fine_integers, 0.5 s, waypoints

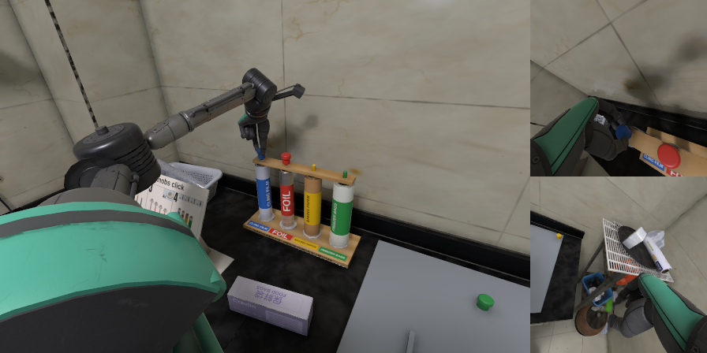R 395 -301 1131, 0 0 -100, 99 -14 0, 11, tips 14 28 124, 15 65 125, 7 44 74, -10 41 66, -22 39 60. L 460 683 1069, 0 0 -100, -32 -95 0, 19, tips 15 -30 124, 24 -64 125, 6 -64 125, -10 -43 56, -22 -41 51. Base. Head 56 26. Camera 88 76 1368, 46 74 -48, 83 -56 -7
39459,-30067,113110,23733,20582,48,1130,1444,2806,12391,1502,6500,12525,664,4373,7365,-983,4063,6610,-2156,3866,5988,46009,68288,106854,30972,-5032,61,1915,1522,-2958,12410,2366,-6369,12500,618,-6376,12487,-1011,-4323,5597,-2166,-4131,5113,0,0,0,9775,4616

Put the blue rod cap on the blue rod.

39462,-30066,113108,23733,20582,48,1147,1381,2768,12392,1489,6494,12585,656,4410,7321,-986,4055,6539,-2136,3862,5994,46020,68294,107121,30976,-5034,58,2311,1521,-2724,12432,2355,-6511,12508,619,-6545,12501,-1025,-4353,5571,-2105,-4082,5151,-9,-8,3,9757,4625
